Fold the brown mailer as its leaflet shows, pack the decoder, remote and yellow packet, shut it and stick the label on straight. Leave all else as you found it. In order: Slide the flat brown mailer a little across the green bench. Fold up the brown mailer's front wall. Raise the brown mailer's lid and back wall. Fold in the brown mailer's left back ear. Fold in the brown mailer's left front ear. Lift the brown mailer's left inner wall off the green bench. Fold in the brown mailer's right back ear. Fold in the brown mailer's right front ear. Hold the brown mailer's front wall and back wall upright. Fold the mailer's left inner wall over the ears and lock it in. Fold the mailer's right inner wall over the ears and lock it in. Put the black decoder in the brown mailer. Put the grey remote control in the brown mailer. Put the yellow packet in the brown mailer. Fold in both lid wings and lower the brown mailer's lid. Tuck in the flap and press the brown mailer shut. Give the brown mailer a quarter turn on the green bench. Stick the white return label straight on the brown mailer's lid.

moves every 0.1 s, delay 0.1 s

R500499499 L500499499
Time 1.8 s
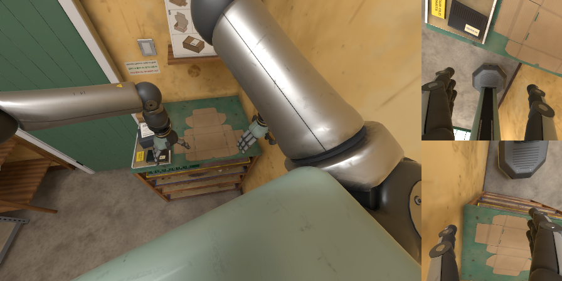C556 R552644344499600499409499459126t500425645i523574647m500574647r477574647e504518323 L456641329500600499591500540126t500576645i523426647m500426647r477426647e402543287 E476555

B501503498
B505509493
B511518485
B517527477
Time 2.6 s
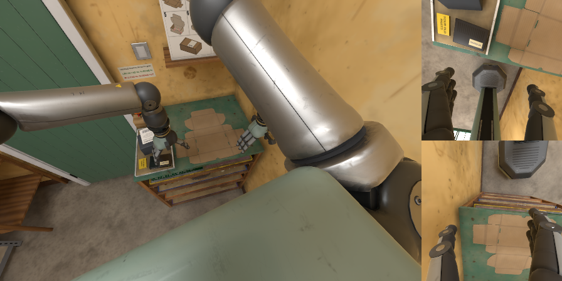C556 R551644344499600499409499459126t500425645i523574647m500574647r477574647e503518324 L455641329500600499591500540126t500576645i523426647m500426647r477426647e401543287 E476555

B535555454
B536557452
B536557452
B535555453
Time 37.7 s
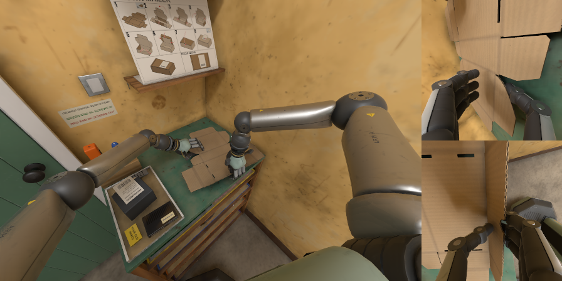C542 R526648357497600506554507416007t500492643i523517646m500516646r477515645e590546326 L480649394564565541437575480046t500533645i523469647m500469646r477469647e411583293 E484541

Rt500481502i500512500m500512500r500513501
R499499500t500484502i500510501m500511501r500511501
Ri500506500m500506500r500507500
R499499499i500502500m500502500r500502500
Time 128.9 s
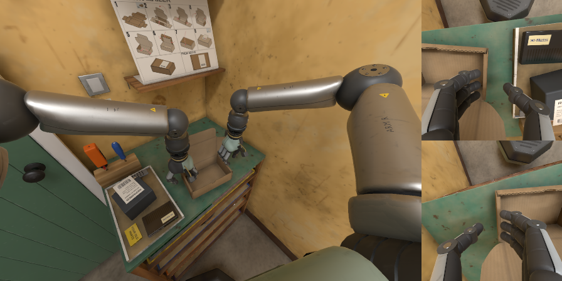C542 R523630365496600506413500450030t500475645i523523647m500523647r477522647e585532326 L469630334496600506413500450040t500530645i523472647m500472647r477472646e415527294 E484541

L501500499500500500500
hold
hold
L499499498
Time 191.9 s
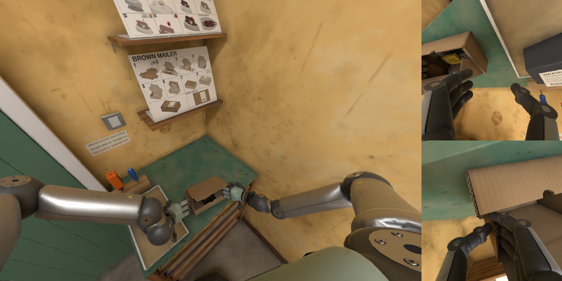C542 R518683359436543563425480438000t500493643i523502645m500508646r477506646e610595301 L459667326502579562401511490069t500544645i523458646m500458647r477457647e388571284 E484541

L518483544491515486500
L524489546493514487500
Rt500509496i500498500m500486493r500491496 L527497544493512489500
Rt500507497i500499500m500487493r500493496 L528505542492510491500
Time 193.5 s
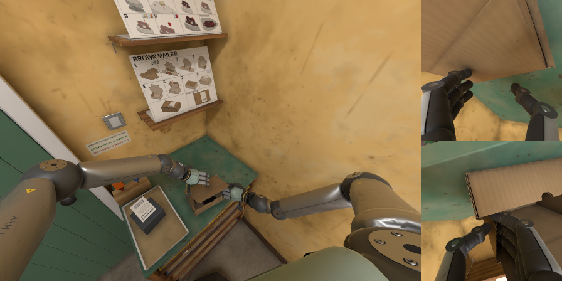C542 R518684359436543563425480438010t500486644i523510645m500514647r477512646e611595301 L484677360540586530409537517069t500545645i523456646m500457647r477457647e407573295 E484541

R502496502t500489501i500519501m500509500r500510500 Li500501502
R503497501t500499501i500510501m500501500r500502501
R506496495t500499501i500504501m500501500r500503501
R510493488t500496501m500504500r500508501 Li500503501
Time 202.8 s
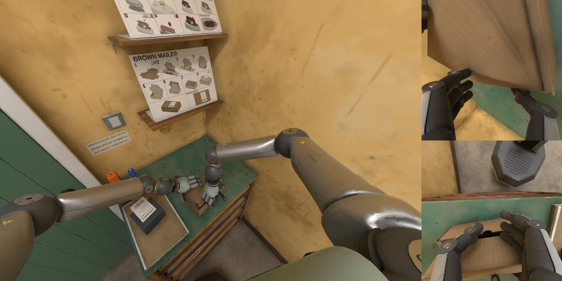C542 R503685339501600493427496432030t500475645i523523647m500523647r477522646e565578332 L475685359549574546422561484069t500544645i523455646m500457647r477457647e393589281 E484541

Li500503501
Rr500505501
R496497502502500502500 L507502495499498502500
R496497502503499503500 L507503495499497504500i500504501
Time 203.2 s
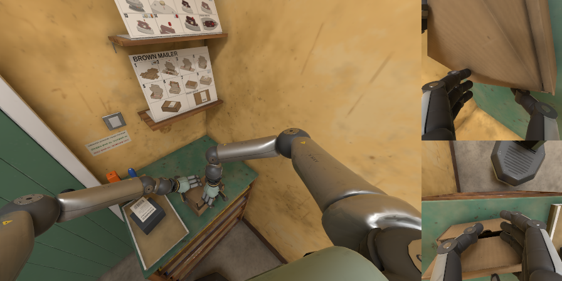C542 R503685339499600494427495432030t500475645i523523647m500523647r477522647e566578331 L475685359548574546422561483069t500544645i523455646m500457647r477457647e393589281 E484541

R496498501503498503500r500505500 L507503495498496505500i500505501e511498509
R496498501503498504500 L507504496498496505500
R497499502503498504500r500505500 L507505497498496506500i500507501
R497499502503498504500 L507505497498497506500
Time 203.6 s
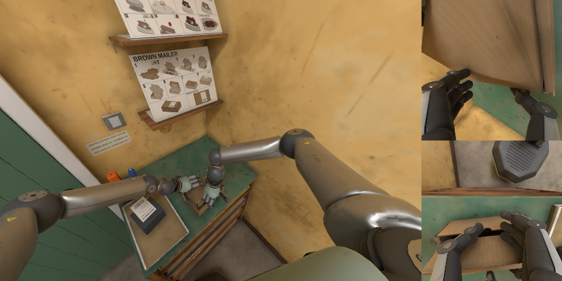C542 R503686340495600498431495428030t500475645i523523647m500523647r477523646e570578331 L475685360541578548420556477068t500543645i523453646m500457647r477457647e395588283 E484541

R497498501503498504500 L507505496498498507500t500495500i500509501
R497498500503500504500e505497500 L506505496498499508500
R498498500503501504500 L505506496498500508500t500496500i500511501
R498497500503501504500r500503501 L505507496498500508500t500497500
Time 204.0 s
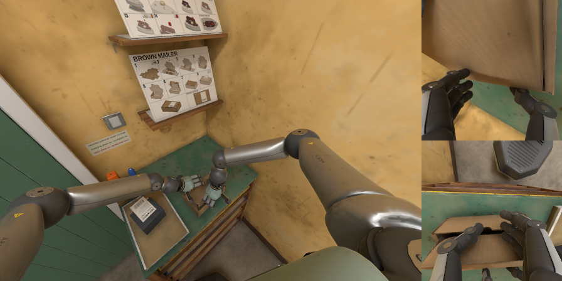C542 R503686340491600502432496427030t500475645i523523647m500523647r477525647e573578331 L476685360535580548417551476067t500542645i523453646m500457647r477457647e398587286 E484541

R502495496 L504508497497499510500i500512501
R506492493r500501500 L503509498497499511500t500498500i500513501
R508491492r500499500 L503508499497499512500i500514501
R509491492r500498500 L503507499497498512500t500499500
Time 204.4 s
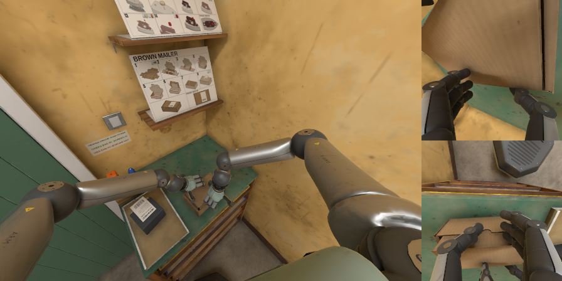C542 R506684337489599504432495427030t500475645i523523647m500523647r477526647e578577329 L477687360523586545411538474067t500542645i523457647m500457647r477457647e404586290 E484541

R507495494500500500500r500497500 L502506500498498511500t500501500i500512500
R502497496 L501504500499498509500i500510499
Rr500498499 L499505499499498506500i500508499
Li500507500
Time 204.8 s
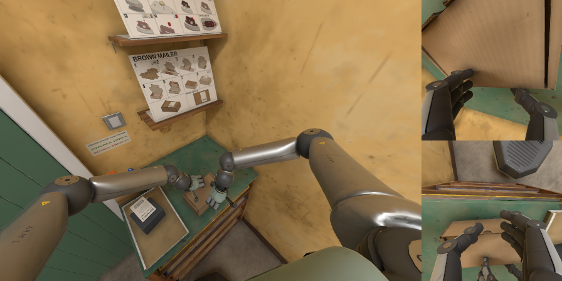C542 R507683336489599504432495427030t500475645i523523647m500523647r477524647e579576329 L477688361516588544409531472069t500544645i523460646m500457647r477457647e410586293 E484541

hold
Lt500499500i500506501
R500500500500499500500t500498500i500502500m500502500r500502500 L498504499t500500499
R498499503500494500500t500495500i500505500m500505500r500505500 L497497500t500501500i500505501
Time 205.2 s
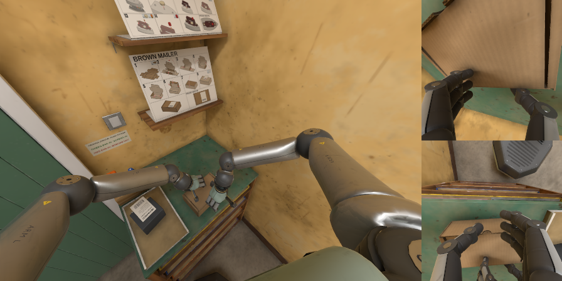C542 R507683336489599504432495426031t500475645i523523647m500524647r477523646e579576329 L477688361516588544409530472068t500544645i523459646m500457647r477457647e410586293 E484541

R495499506500488499500t500491500i500508500m500508500r500508500 L493489501t500498500i500506500m500502500r500502500e500490503
R493498507501485498500t500489500i500510500m500510500r500510500 L482480497500500497500t500495500m500505500r500505500e477483495
R493498505501484499500t500488500i500511500m500511500r500511500 L469474489500502491500t500491500i500505500m500509500r500509500
R493498504501484499500t500488500i500512500m500512500r500512500 L457475483500502489500t500489500i500508500m500511500r500511500
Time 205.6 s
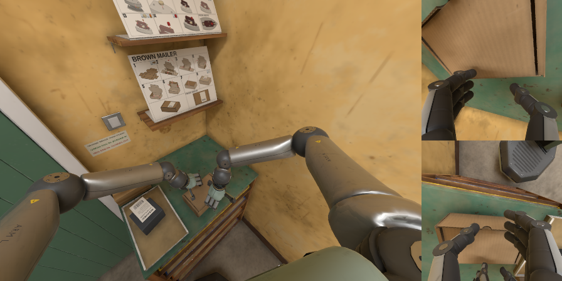C542 R504683339490599502452497413054t500463645i523535647m500535647r477535646e575575330 L467679358522587543411536473058t500539645i523466647m500463647r477463647e400580289 E484541

R493498505501484499500t500487500i500512500m500512500r500512500 L451477481499502488500t500488500i500510500m500511500r500512500
R494498506501485498500t500487500i500512500m500512500r500512500 L450482480499503488500t500488500i500510500m500512500r500512500
R495499506501485499500t500487500i500512500m500512500r500512500 L450484482500502488500t500490500i500505500m500505500r500505500e455488460
R494499507501485499500t500487500i500512500m500512500r500512500 L451486482500502489500t500495500i500504500m500505500r500505500e462489460
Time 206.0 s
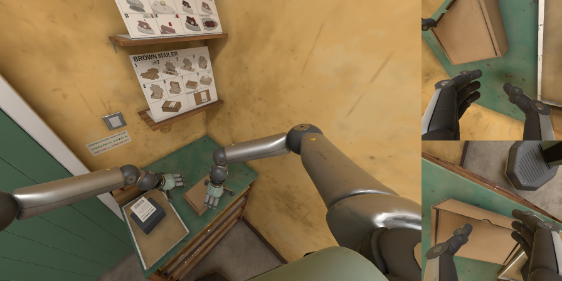C542 R502683342491600501473499404083t500449645i523550647m500550647r477550647e572573332 L446672351538582542418551475035t500526645i523476647m500474647r477474647e377575273 E484541

R495499507501485499500t500487500i500512500m500512500r500512500 L451486482499502490500t500499500i500501500m500501500r500501500e468493460
R495498507501485499500t500487500i500512500m500512500r500512500 L450489481499502490500t500492498i500505499m500506499r500506499e474494463
R495498506500485499500t500488500i500512500m500512500r500512500 L449490481499502489500t500499500i500501500m500502500r500502500e479495466
R495499506500484499500t500489499i500511499m500511499r500511499 L448491481500502489500t500496499i500502499m500502499r500502499e482495467
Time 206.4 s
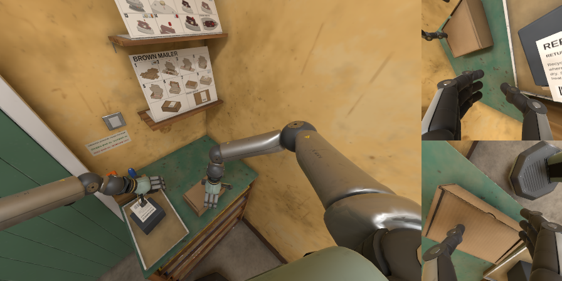C542 R500682345493600500493499400108t500437646i523563647m500563647r477563647e566571333 L427667344550577540425562476027t500523644i523479646m500478646r477478646e364572255 E484541

R494499506501485499500t500490500i500511499m500510499r500509500 L451494482500502490500t500501500i500499500m500500501r500500501
R495498507501485499500t500490499i500511498m500511498r500511498 L454496483499502491500t500501500m500500501
R495498507501485499500t500488496i500511496m500511496r500512496 L457497484499502491500t500501501i500499501m500500501
R496499506501485499500t500486493i500511494m500511494r500512494 L460501484499502490500r500501500
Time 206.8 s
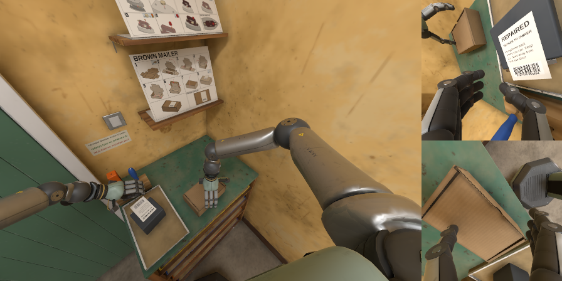C542 R497681348495600499517500401126t500425644i523576645m500576645r477576645e561569334 L406665337562569538434572477028t500523644i523478646m500478647r477477647e360571244 E484541

R495499506501484499500t500486492i500511493m500511493r500511493 L462504485500502490500m500500499
R495499507501484499500t500490494m500508495 L468510487500502490500
R495499507501485498500e481495501 L475517489499502490500
R496499506500485498500r500502499e483493500 L488522494499502492500
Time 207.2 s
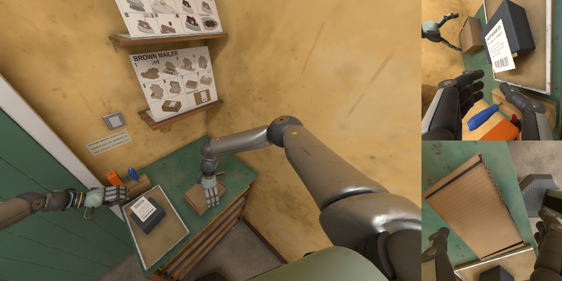C542 R495681351497600499539501408126t500413637i523587639m500586639r477586639e555567335 L392670332573559535445581479028t500524645i523478647m500478646r477478647e361576245 E484541

R495498507501485499500 L500523498500501494500
R495498507501485500500 L509520501500501496500
R496498506501485499500 L512516502
R496499506501485499500 L514514503500500499500
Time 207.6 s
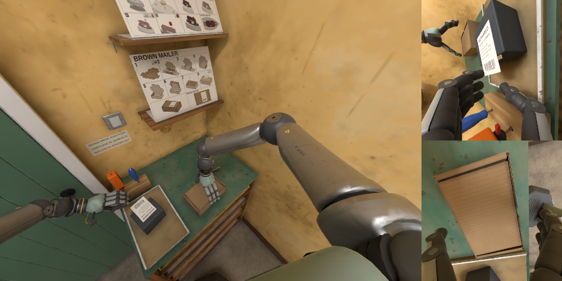C542 R492681355499600500562501422126t500411637i523587638m500587639r477587638e550565334 L394680332578553533451585479028t500524645i523478647m500478646r477478647e366584250 E484541

R496499505500486499500 L512513502
R497498503500491499500 L508508501
hold
hold
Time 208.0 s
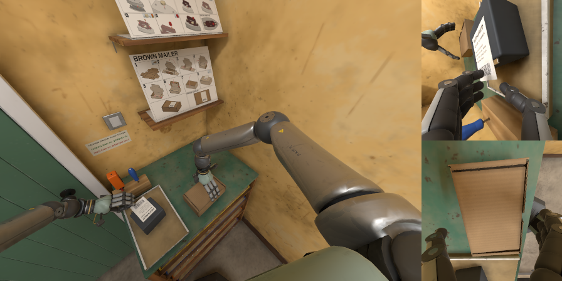C542 R491681356500600500570500429126t500411637i523587638m500587639r477587638e546564334 L397683332578553533451585479028t500524645i523478647m500478646r477478647e368588251 E484541

R502500499
hold
hold
R502499499
R503499499 L502498500
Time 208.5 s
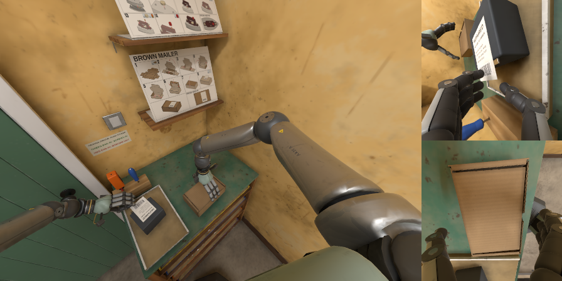C542 R491681356500600500570500429126t500411637i523587638m500587639r477587638e546564334 L396683333578553534451585479028t500524645i523478647m500478646r477478647e368588251 E484541

hold
hold
hold
R502507498
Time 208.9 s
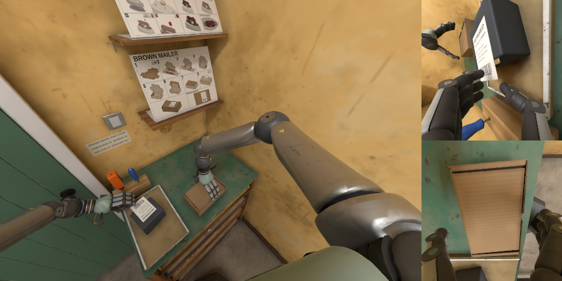C542 R491681356500600500570500429126t500411637i523587638m500587639r477587638e547564334 L397683333578553534451585479028t500524645i523478647m500478646r477478647e368588251 E484541

R502515497500499500500t500501501i500498501m500498501r500498501
R501521497t500504503i500496503m500496503r500496503
R501522499t500502501i500499501m500498501r500498501
R502518499t500501501
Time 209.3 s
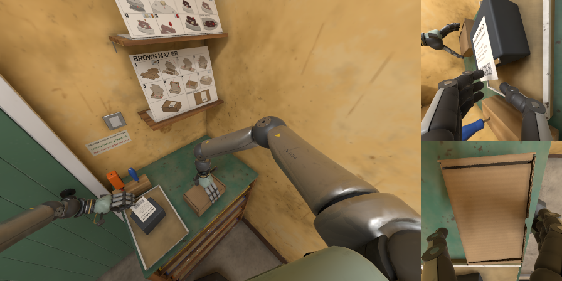C542 R491689356501600500571499429126t500413638i523585640m500584640r477585640e544570333 L397683333578553534451585479028t500524645i523478647m500478646r477478647e368588251 E484541

R501511499t500504502i500497502m500497502r500497502
R501505499t500507504i500493504m500494504r500494504
Rt500510506i500490506m500490506r500490506
Rt500502501i500499500m500501500r500501500
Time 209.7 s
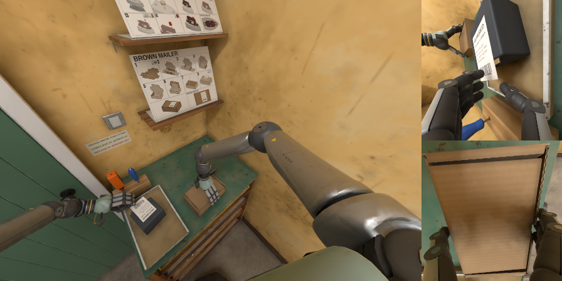C542 R491693356501600500571500429126t500418641i523580643m500579644r477580643e544572333 L397683333578553534451585479028t500524645i523478647m500478646r477478647e368588251 E484541

Rt500502501i500499500m500499500r500499500
Rt500504502i500498501m500498500r500498501
Rt500507503i500495502m500495502r500495502
hold
R501499500500501501500i500496502m500497502r500496502
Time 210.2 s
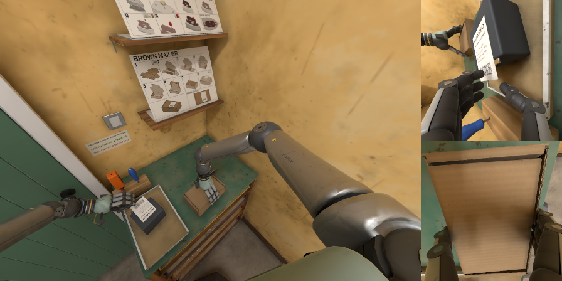C542 R491693356500600500571500429126t500423643i523577644m500576645r477578644e544572333 L397683333578553534451585479028t500524645i523478647m500478646r477478647e368588251 E484541

R501500501500509501500
R501500503500519500500t500504502i500496502r500496502
R501500505500523500500t500505502i500495502m500496501r500495502
R501500505501524500500t500506503
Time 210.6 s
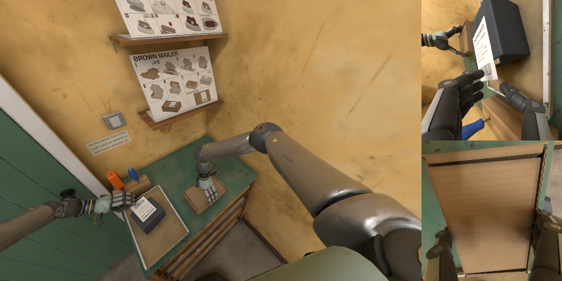C542 R491693357500600500554500416126t500423643i523577644m500576645r477578644e544574333 L397683333578553534451585479028t500524645i523478647m500478646r477478647e368588251 E484541

R502500505501524500500m500496501r500495502
R501500505500524500500t500507503i500496502
R501500505500523500500
R501500504500523500500
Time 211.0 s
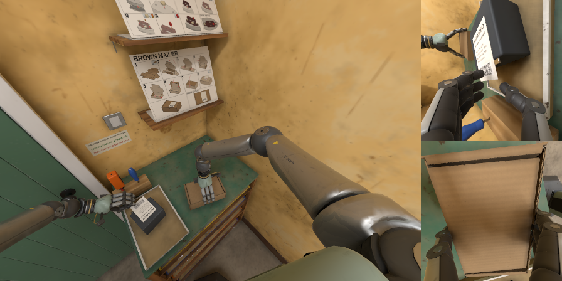C542 R491693359500600500526500403126t500422643i523576645m500575645r477577645e545577332 L397683333578553534451585479028t500524645i523478647m500478646r477478647e368588251 E484541

R502500505500524500500
R501500505500524500500e496505497
R501500504500523500500e497504497
R501500504500523500500e496506497
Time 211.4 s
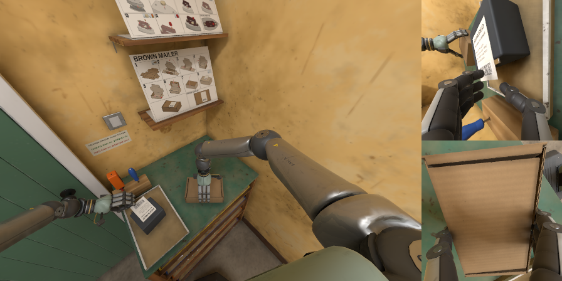C542 R491693362500600500491500400126t500423643i523577645m500575645r477577645e545580331 L397683333578553534451585479028t500524645i523478647m500478646r477478647e368588251 E484541

R501500504500523500500
R500500504501523501500
R501500504501523500500
R501500505500523500500
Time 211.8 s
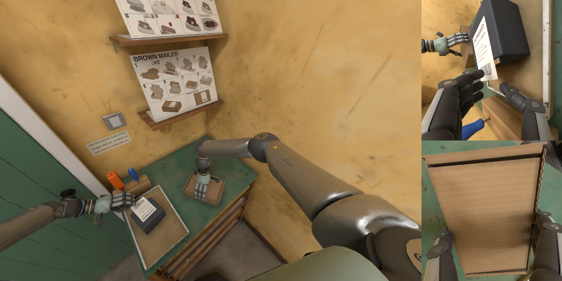C542 R491693364500600501458500409126t500423643i523577645m500575645r477577644e545582331 L397683333578553534451585479028t500524645i523478647m500478646r477478647e368588251 E484541

R500500505500523500500
R501500504500522500500t500505502i500497501m500498501r500496501
R501500502500514500500t500502501i500499501m500499501r500499501
Rt500499500i500501500m500501500r500501500
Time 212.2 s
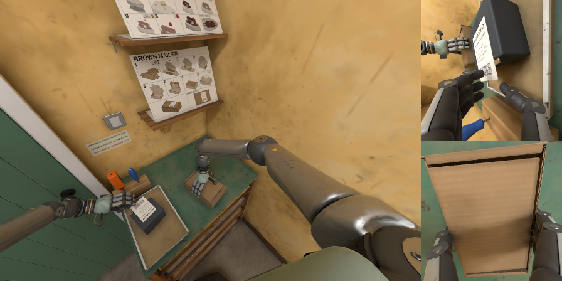C542 R491693366500600500431500427126t500422643i523577645m500575645r477577644e543585330 L397683333578553534451585479028t500524645i523478647m500478646r477478647e368588251 E484541

Rr500501500
Rt500500499i500500499m500501500r500500499
Rt500500499i500501499m500501500r500501499
Rt500498498i500503498m500503499r500503498
Rt500493496i500507496m500506496r500507496
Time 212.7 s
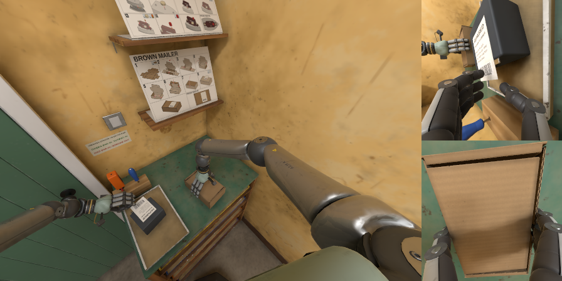C542 R491693366500600500430500428126t500420642i523579643m500578645r477580643e543585330 L397683333578553534451585479028t500524645i523478647m500478646r477478647e368588251 E484541

Rm500507495r500505497
Rt500495498i500503498
Rt500498499m500503498r500501500
Rm500501500r500500501
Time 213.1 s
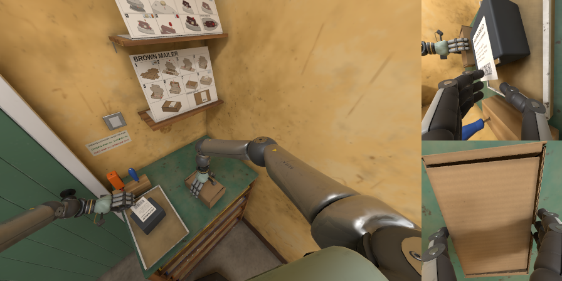C542 R491693366500600500430500428126t500414639i523584640m500585640r477585640e543585330 L397683333578553534451585479028t500524645i523478647m500478646r477478647e368588251 E484541

hold
Rr500499500
R501498499
R501492499
R502486499t500499500i500500501m500497502r500497502
R503479499500502501500t500503502i500496503m500493504r500494504
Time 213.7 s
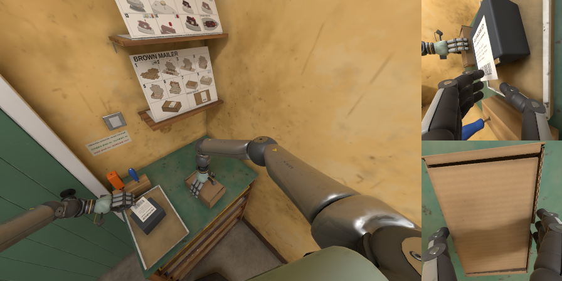C542 R491691366500600500430500428126t500414638i523584641m500584641r477584641e545583330 L397683333578553534451585479028t500524645i523478647m500478646r477478647e368588251 E484541

R505475499500506502500t500507505i500492505m500490506r500491506
R510477498498516504500t500510506i500489505m500489504r500489504
R514482498496524506500t500512505i500489504m500488503r500488503
R517484498495528507500t500512503i500489502m500488501r500488501
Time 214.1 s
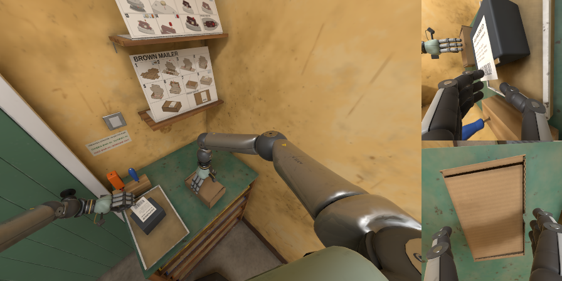C542 R493682366496600499419496441126t500420643i523575645m500573646r477573646e555580332 L397683333578553534451585479028t500524645i523478647m500478646r477478647e368588251 E484541

R516485498495529507500i500490501m500490500r500490500e531499499
R516485497495530508500i500490500m500490499r500490499
R515485497495529508500t500503500i500490500m500490500r500490500
R517485498495529507500t500506500i500490500m500490500r500490500
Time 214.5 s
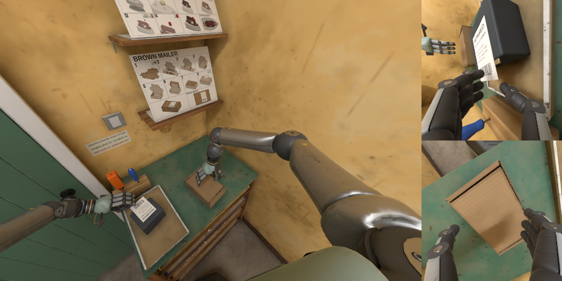C542 R499675365483599496403483482111t500430645i523562647m500559647r477559647e571581330 L397683333578553534451585479028t500524645i523478647m500478646r477478647e368588251 E484541

R516485498495528507500t500509500i500489500m500489500r500489500
R516485497495529507500t500511500i500489500m500489500r500489500
R516485497495529507500t500511500i500489500m500488500r500488500
R515485498496529507500t500511500i500489500m500488500r500488500
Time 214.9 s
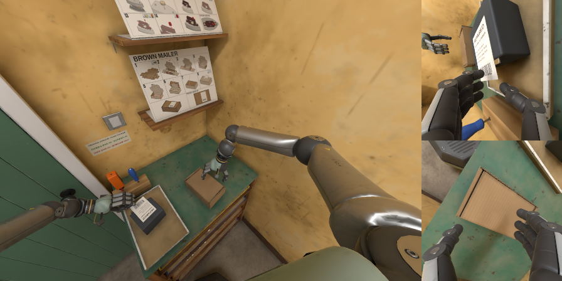C542 R506669365472596499407473526089t500440645i523549647m500546647r477546647e586582325 L397683333578553534451585479028t500524645i523478647m500478646r477478647e368588251 E484541

R515485498496529507500t500510500i500488500m500488500r500488500
R515485497495529508500t500511500i500488500m500488500r500488500
R514486497496526507500t500511500i500488500m500488500r500488500e525498486
R509491498498516504500t500511500i500488500m500488500r500488500e514498492
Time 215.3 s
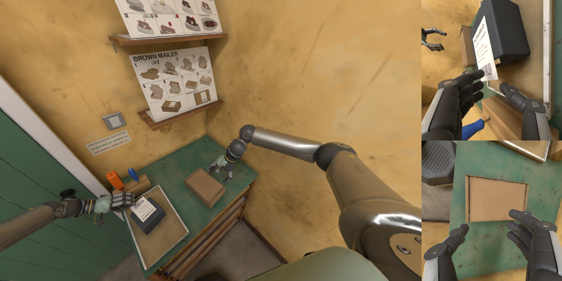C542 R512662365463593508430467564064t500451646i523536647m500532647r477532647e599583318 L396683333578553534451585479028t500524645i523478647m500478646r477478647e367588251 E484541

R503497499499506502500t500510500i500488500m500488500r500488500e504499498
R500500499t500510500i500488500m500495500r500495500
Rt500511500i500494500m500495500r500495500
Rt500512500i500496500
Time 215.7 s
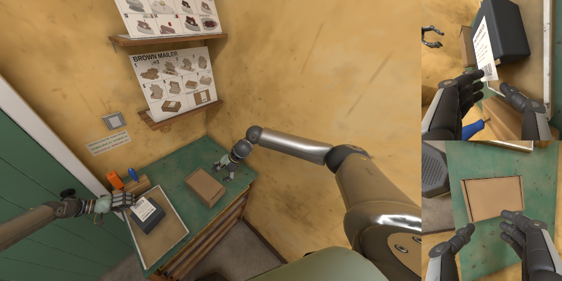C542 R513661365462592510438466571040t500464646i523521647m500521647r477521647e601582317 L397683333578553533451585479028t500524645i523478647m500478646r477478647e368588251 E484541

Rt500512499m500498500r500498500
R501499498t500512499
R500499498t500504498i500497499m500498499r500498499
Rt500501500i500499500m500499500r500499500
